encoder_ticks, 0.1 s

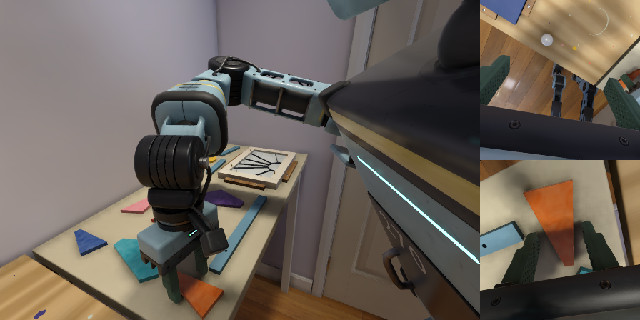R joints 137 22 -109 115 -82 72 -61, 417 -52 24, 0 1 -100, 49 87 1, 50. L joints 152 36 -95 86 -65 105 -128, 523 207 272, 0 0 -100, 0 -100 0, 110. Torso joints 352. Base. Camera 306 192 336, 9 -92 -37, -100 -9 -1
3601,2294,811,3354,1117,2866,1353,50,3779,2456,965,3026,1304,3238,594,110,352,0,0,2048

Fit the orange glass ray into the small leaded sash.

3595,2293,806,3355,1108,2862,1356,50,3779,2456,965,3026,1304,3238,594,110,352,0,0,2048
